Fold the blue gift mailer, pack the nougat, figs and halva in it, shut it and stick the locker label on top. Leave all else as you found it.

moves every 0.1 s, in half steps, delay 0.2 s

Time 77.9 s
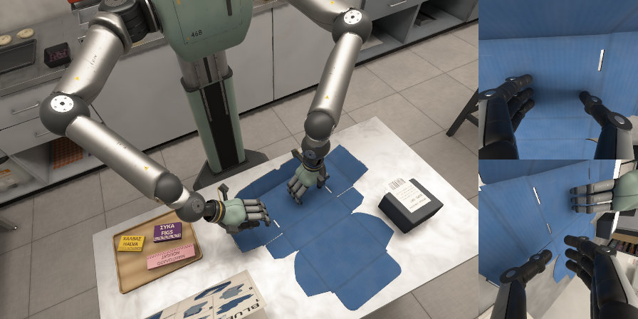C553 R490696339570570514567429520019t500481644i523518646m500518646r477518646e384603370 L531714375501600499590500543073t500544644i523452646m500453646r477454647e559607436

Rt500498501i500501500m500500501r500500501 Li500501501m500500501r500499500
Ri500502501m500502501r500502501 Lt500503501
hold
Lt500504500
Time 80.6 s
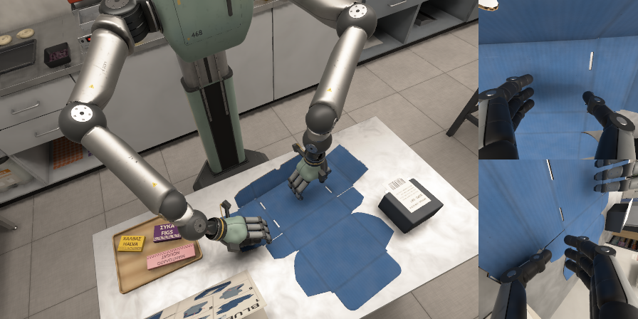C553 R490704332571570512567428519019t500481645i523518647m500518647r477518647e391610370 L532709377501600500590499543079t500549645i523453646m500453647r477453646e561605437

B507488511
B515475524
B521465533
B521464533
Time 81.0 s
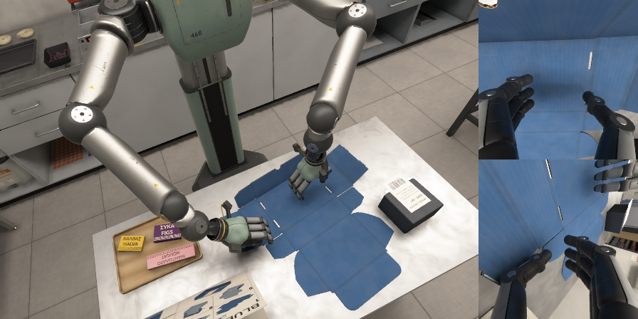C553 R492703331570570513567429520019t500481645i523518647m500518647r477518647e391610368 L533709377501600499590500545079t500549645i523453646m500453647r477453646e560605437

B517472526
L498496506500500500500 B508486513
hold
hold
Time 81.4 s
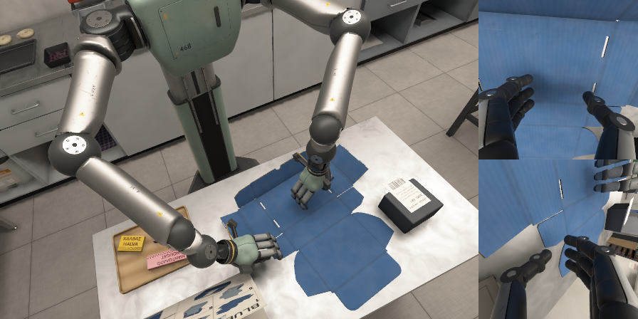C553 R497705320569569520565428525019t500481645i523518647m500518647r477518647e395610350 L533710368501600501585499552079t500549645i523453646m500453647r477453646e556605433

hold
hold
hold
hold
